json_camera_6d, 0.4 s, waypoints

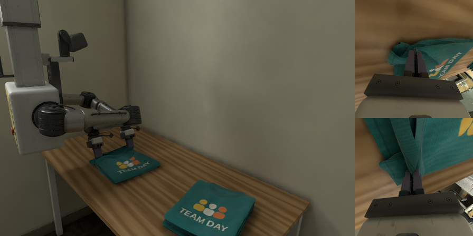R -465 219 1417, 23 97 3, 65 -13 -75, 4. L -306 178 1562, 23 97 2, 65 -14 -74, 4. Base. Camera 690, 3 -96 -29
{"right": {"position": [-0.465, 0.219, 1.417], "rotation": [0.723, -0.185, 0.666, 0.653, -0.132, -0.746], "gripper": 0.004}, "left": {"position": [-0.306, 0.178, 1.562], "rotation": [0.722, -0.182, 0.667, 0.653, -0.137, -0.745], "gripper": 0.004}, "base": [0.000, 0.000, 0.000]}

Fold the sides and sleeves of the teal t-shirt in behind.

{"right": {"position": [-0.468, 0.239, 1.426], "rotation": [0.729, -0.184, 0.659, 0.672, 0.013, -0.740], "gripper": 0.004}, "left": {"position": [-0.308, 0.198, 1.570], "rotation": [0.729, -0.180, 0.661, 0.672, 0.007, -0.740], "gripper": 0.004}, "base": [0.000, 0.000, 0.000]}
